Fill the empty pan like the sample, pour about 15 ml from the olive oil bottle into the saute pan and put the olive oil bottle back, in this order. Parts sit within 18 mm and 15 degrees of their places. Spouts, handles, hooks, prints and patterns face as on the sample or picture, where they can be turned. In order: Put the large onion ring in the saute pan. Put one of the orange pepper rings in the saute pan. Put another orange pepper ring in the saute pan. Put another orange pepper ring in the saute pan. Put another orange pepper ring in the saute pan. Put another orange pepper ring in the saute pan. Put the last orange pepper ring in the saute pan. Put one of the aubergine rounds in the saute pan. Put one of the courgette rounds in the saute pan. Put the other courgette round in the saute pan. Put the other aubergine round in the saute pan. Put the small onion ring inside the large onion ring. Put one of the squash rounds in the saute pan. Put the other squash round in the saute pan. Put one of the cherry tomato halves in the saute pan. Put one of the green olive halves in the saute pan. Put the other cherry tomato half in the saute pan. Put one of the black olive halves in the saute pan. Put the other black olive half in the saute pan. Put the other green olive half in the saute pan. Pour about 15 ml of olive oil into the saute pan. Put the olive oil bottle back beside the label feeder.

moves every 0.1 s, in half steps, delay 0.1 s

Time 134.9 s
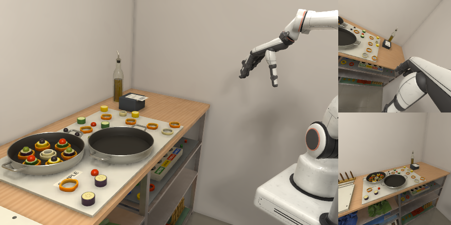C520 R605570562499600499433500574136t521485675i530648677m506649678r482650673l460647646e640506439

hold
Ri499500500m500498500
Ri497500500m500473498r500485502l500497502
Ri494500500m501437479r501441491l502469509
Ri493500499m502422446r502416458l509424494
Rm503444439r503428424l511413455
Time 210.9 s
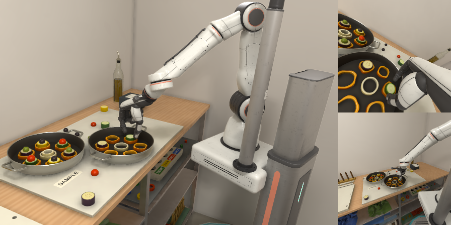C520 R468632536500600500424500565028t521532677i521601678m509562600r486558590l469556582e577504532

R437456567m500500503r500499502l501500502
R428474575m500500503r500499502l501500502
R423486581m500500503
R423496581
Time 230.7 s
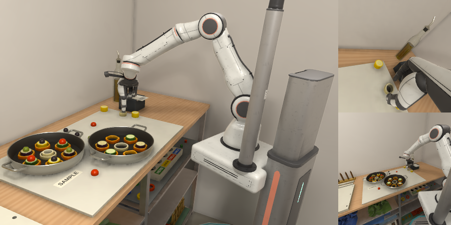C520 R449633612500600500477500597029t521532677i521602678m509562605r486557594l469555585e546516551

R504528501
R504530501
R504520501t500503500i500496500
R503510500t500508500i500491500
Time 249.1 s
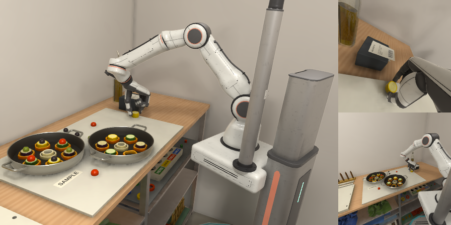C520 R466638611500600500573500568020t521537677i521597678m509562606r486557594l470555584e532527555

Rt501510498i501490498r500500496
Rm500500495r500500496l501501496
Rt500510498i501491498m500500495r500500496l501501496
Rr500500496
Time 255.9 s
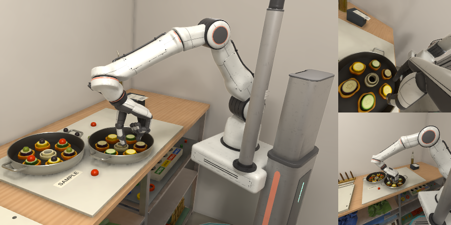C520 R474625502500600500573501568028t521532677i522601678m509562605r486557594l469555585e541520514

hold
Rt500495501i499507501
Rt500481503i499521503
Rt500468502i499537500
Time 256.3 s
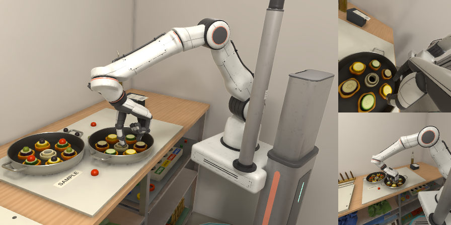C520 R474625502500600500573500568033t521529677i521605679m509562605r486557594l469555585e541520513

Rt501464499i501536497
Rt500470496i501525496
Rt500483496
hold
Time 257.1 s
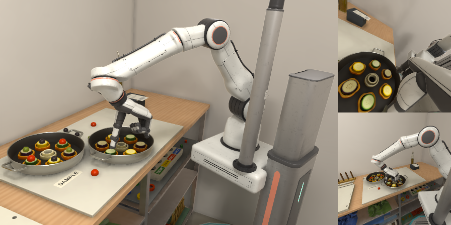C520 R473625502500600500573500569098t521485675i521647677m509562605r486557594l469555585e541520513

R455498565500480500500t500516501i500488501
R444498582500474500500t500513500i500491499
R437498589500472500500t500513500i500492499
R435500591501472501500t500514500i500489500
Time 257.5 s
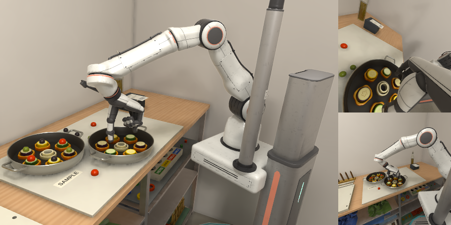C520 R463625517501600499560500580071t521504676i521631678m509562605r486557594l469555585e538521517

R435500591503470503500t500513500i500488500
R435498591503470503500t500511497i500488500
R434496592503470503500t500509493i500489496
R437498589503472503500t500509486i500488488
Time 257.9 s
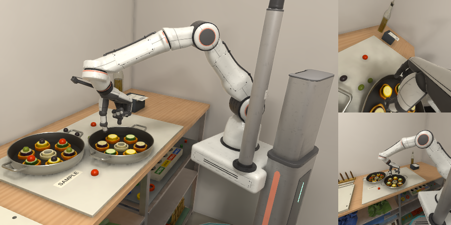C520 R448625536501600499542500591048t521520675i521617678m509562605r486557594l469555585e534523523

R435500591503472503500t501508486i501488481
R437502589501470501500t500503492i502489483
R437508589500470503500t502506491i502490490
R438516585501472504500t502510494i501497497
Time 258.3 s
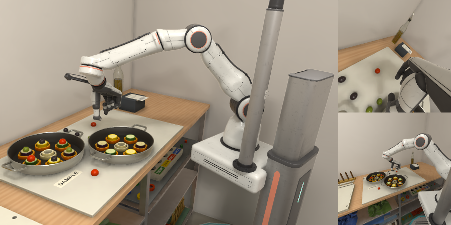C520 R435626553502600499523500597031t522529661i523602659m509562605r486557594l469555585e529527529

R442534581501472504500t501505495i500497500
R451548569501474504500i500497500
R469548543501478504500
R487538516501486504500t500500499
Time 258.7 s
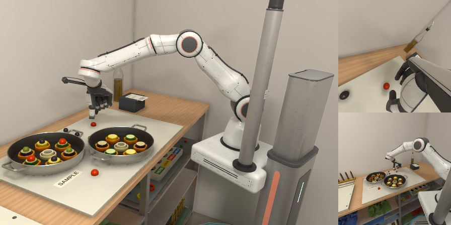C520 R421635572502600499501501600022t523535655i524595657m509562605r486557594l469555585e523533536

R499520504t500501500
R503506500501498504500t501504499i501497499m500500499r500500499l501500499
Rt501503500i500500499m499500500r499500500l501500500
Ri500498499l500500499
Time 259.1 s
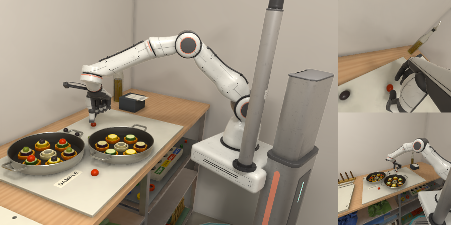C520 R420639573500600499496501600020t523536655i524594656m509562605r486557593l470555585e522534537

Ri499501501m500500501r500500501l500500501
Ri500501501
R503508500l501500500
R503526500
R504534499
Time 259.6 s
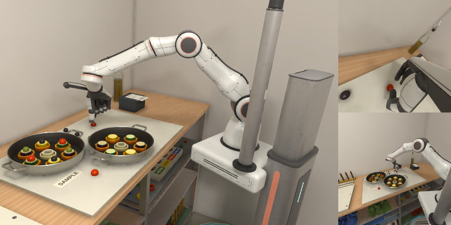C520 R420640573500600500496500600018t524539654i524594657m509562606r486557594l470555585e522534537

R503528497
R501516499t500505500i500495500
R503508500
Ri500495500
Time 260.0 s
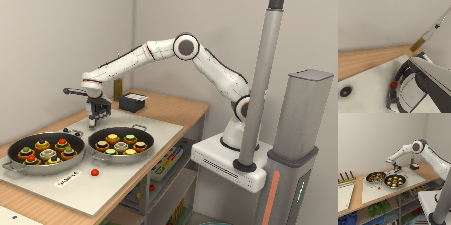C520 R420646573500600500496500600017t524539654i524594657m509562606r486557594l470555585e520536537

Rt500502500i501494499
Ri501495500
Rt500502500i501495500
Rt500498500i500499500
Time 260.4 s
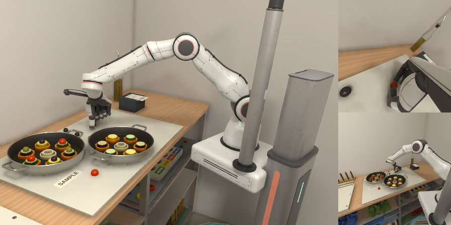C520 R420647573500600500496500600009t524544654i525587657m509562606r486557594l470555585e520536537

Rt500500499i500498498m500500499r500500499l500500499
Rt500502499i500497498m500499495r500500496l500500496
Rl501500496
Rt500504499i500497499m500500495r500500496l501501496
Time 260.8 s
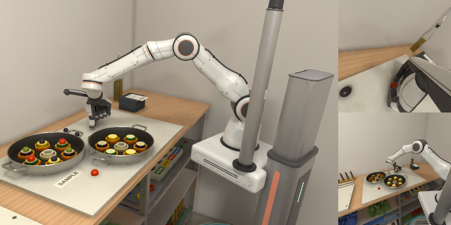C520 R420647573500600500496500600008t524543654i525585656m509561603r486557591l470555582e520536537

Rm500500495r500500496l501501496
Ri501496499r500500496
Rm500500496r500501496l500501497
Rm500500496r500501496l500501497
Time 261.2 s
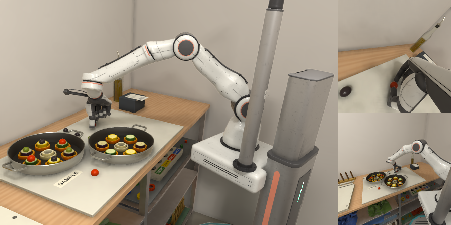C520 R420647573500600500496500600008t524544654i525585656m509561597r486557587l470556578e520536537

Rm500501496
Rm500501497r499501497l500501498
hold
hold
R504478499500496500500t501504499m500501499r500502499l500501499
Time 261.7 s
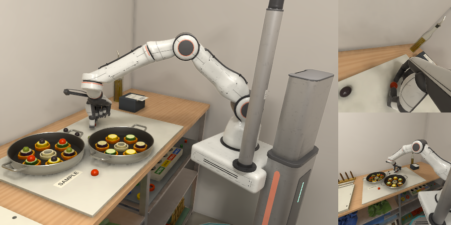C520 R420647573500600500496500600008t524544654i526585656m509562592r486558582l469558575e520536537

R510458496500490500500
R525440483500482500500
R545436469500476500500
R561442456500472500500
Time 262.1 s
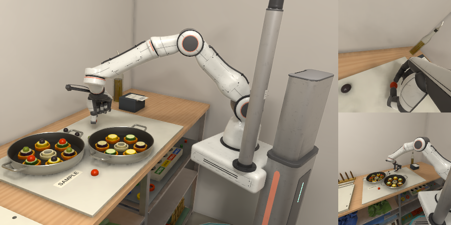C520 R422639571500600500488500599008t525544655i526585656m509563591r486560581l469559574e525530536

R572460447500472500500
R576476443501472499500
R579484443501472499500
R579492443499472499500
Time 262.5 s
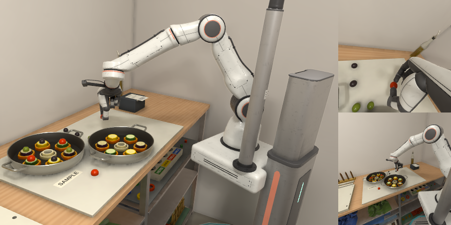C520 R437630561499600501467499594008t525544655i526585656m509563591r486560581l469559574e544516533

R579496443499472499500
R579498443499472499500
R579502443499472499500
R578506445499472499500
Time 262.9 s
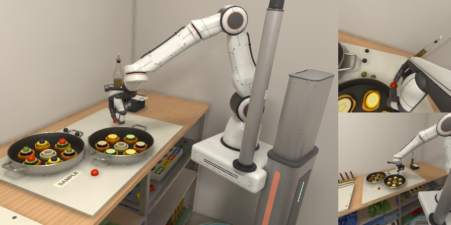C520 R454629548499600501448499585008t525544655i526585656m509563591r486560581l469559574e562507531

R571512449497474497500
R552516462497480497500
R530518479499486499500
R513512490
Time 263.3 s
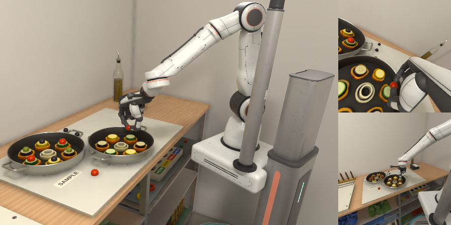C520 R469632537499600501432499574008t525544655i526585656m509563591r486560581l469559574e575504532

hold
R501498501499500499500
hold
hold
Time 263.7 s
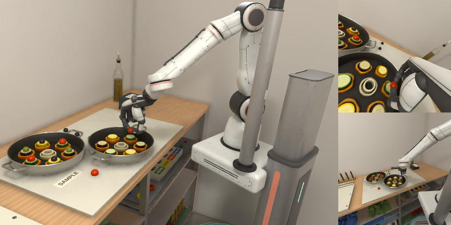C520 R470633536500600500430500571008t525544655i526585656m509563591r486560581l469559574e576504532

hold
hold
R501500501
R500500503
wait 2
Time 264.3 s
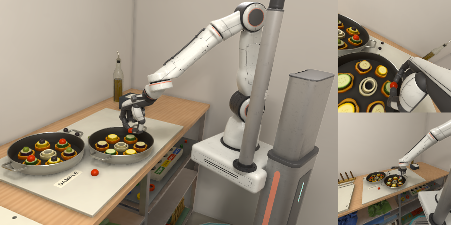C520 R470633536500600500430500572008t525544655i526585656m509563591r486560581l469559574e576504532

hold
R500512500
R499524501
R500526500
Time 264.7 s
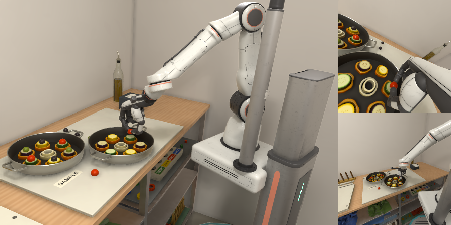C520 R470635536500600500430500572008t525544655i526585656m509563591r486560581l469559574e575504531

R501518501t500503499i500497499
R501512501t500501500i500499500
R501506501t500499500i500501500
Rt500498500i500502500
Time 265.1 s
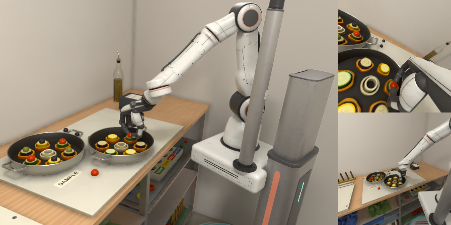C520 R469639536500600500430500572008t525544655i525585657m509563591r486560581l469559574e571505531

Rt500497500i500502500
Rt500497500i500503500
Rt500496500i499506500m500499502r500499502l500499502
Rt500498500m500499507l501497504
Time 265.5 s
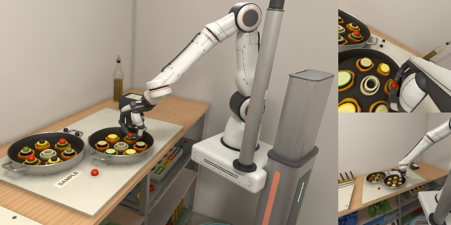C520 R469639536500600500430500572013t524541655i525588657m509563591r486560582l469559574e571505531

Rm500498510r500498509l500499503
R501496501t500502500i500500499m500500509l501497505
R499482501501504499500i500499500m500500507l501497504
R492466500503510497500r500500503l501498504
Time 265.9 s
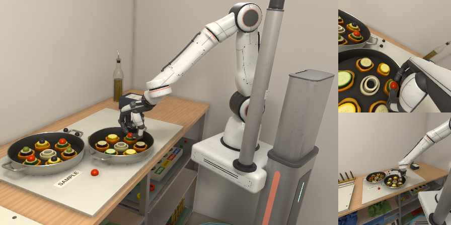C520 R469639536500600500430500572016t524540655i525592657m509561601r486557589l469557578e571505531

R469460500503520494500r500500503l501500503
R446462500506528491500
R429474500508532489500m500500501l500501502
R424484500507534487500l500501502
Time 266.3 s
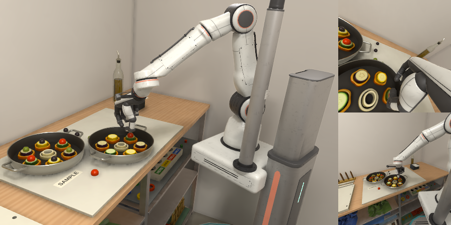C520 R461631536505600503443500582014t524541655i525592657m509562605r486557593l470555583e566506529

R422492502507536487500
R422496502506534489500
R424500503506532489500
R428502505506532489500
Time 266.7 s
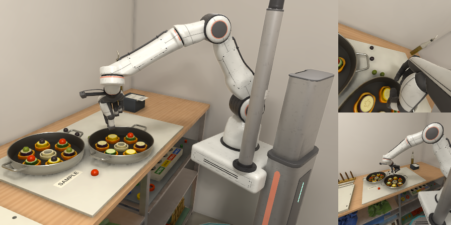C520 R444629536516599505467501594013t524542655i525592657m509562605r486557593l470556584e543516524

R432506503504530490500
R438508503501526490500
R449510503500522492500
R465514504500518494500
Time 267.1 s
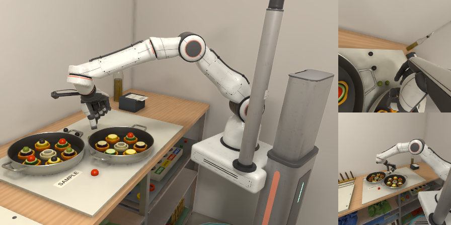C520 R430630536525597503488500599013t524542655i525592657m509562605r486557593l470556584e523534521

R480516503500512497500
hold
R501500501501500501500
hold
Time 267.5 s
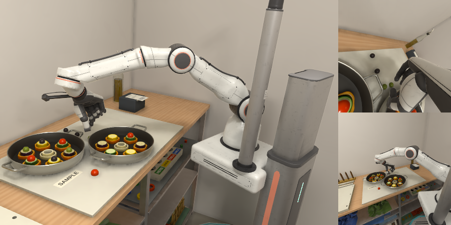C520 R426633536528596501496501600013t524542655i525592657m509562605r486557593l470556584e514546521

hold
R501518499
R501538499
R501548499
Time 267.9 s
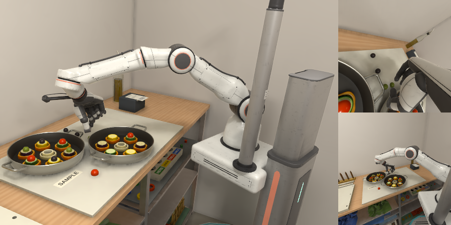C520 R426634536527596501495500600013t524542655i525592657m509562605r486557593l470556584e514546521

R501544501
R503532500
R503522500t500502500i500497500
R503510500t500505500i501495500
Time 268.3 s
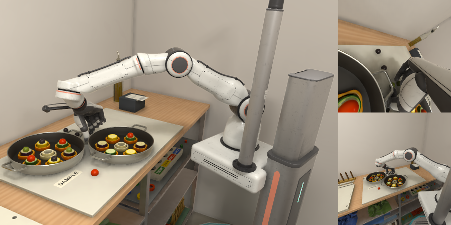C520 R426645536528596501495500600013t525542655i525591657m509562605r486557593l470556584e512550520

R503504500i501495500
Ri501495500
R503498500t500502500i500495500
Rt500502500i500495500
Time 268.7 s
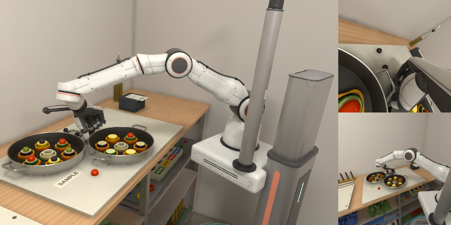C520 R426646536528596501495500600006t525546655i526586657m509562605r486557593l470556584e512550520

Rt500503500i500495500
Rt500499500i500499500
Rt500501498i500497498m500500499r500500499l500500499
Rt500502498i501497497m500499495r500500496l501500496
hold
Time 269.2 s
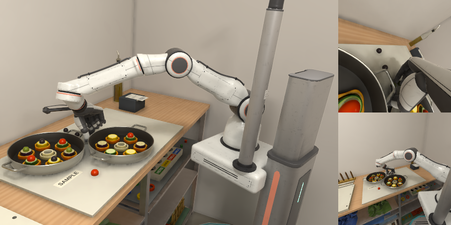C520 R426646536528596501495500600004t524547655i525583657m509562605r486557593l470556584e512550520

Rt501505499i501496499m500500495r500500496l501501496
Rm500500495r500500496l501501496
Rr500500496
Rm500500496r500501496l500501497
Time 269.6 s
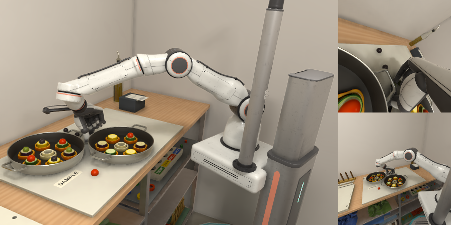C520 R426646536528596501495500600003t524547654i526582656m509561599r486557589l470556580e512550520

Rm500500496r499501496l500501497
hold
R504498499m500501497r499501497l500501498
hold
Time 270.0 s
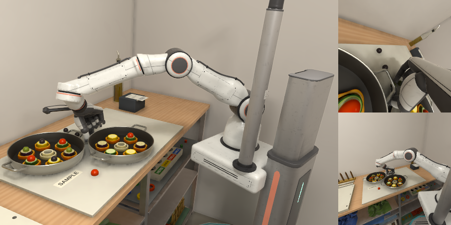C520 R426646536528596501495500600003t525547655i526582657m509561593r486558583l470558575e512550520

hold
Rm500501499r500502499
R503488500
R503470500
